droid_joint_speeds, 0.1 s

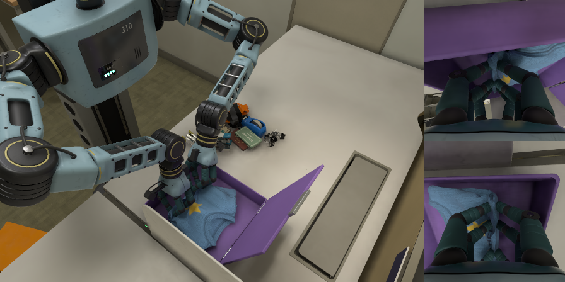R joints 94 32 -120 115 -112 72 90, 414 -133 785, 19 -17 -97, -98 -1 -19, 1, tips 18 -10 128, 19 8 128, -19 8 128, -19 -9 128. L joints 68 32 -97 109 -119 45 79, 412 -46 791, 16 -53 -83, 98 0 19, 2, tips 19 9 128, 19 -9 129, -19 -7 128, -19 7 128. Torso joints 653. Base. Camera 745 -386 1563, -40 50 -77, 78 62 0

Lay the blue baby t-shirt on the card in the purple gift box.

[-0.01, 0.00, 0.00, 0.01, -0.01, 0.00, 0.01, 1.00, 0.000, 0.000, 0.000, 0.000, 0.000, 0.000, 0.000, 0.000, 0.000, 0.000, 0.000, 0.000, 0.00, -0.02, 0.00, -0.03, 0.06, 0.01, -0.02, 1.00, 0.000, 0.000, 0.000, 0.000, 0.000, 0.000, 0.000, 0.000, 0.000, 0.000, 0.000, 0.000, 0.000, 0.000, 0.000, 0.00]
